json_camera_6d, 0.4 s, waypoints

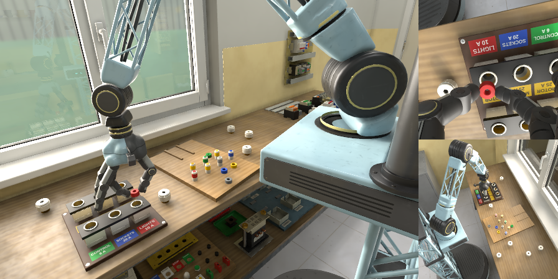R -225 146 750, 6 91 41, -90 22 -37, 22, tips 0 -25 175, 30 101 174, 0 20 177, -30 100 174. Camera 544, -5 -91 -41
{"arm": {"position": [-0.225, 0.146, 0.750], "rotation": [0.428, 0.351, -0.833, -0.902, 0.225, -0.369], "gripper": 0.022, "thumb": [0.000, -0.025, 0.175], "index": [0.030, 0.101, 0.174], "middle": [0.000, 0.020, 0.177], "ring": [-0.030, 0.100, 0.174]}}

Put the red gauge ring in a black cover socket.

{"arm": {"position": [-0.225, 0.166, 0.758], "rotation": [0.428, 0.351, -0.833, -0.902, 0.224, -0.369], "gripper": 0.007, "thumb": [0.000, -0.021, 0.174], "index": [0.030, 0.101, 0.174], "middle": [0.000, 0.015, 0.176], "ring": [-0.030, 0.100, 0.174]}}
